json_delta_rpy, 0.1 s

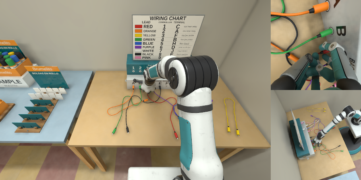R 689 98 870, 33 0 -94, 29 -95 10, 26, tips 0 24 108, 27 -9 146, 16 23 146, 5 -9 126, 23 9 79. Base. Head 0 45. Camera 24 187 1557, 71 0 -71, 0 -100 0

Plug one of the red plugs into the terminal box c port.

{"arm": {"position": {"x": 0.4, "y": 0.0, "z": -0.3}, "grip": 0.22}}
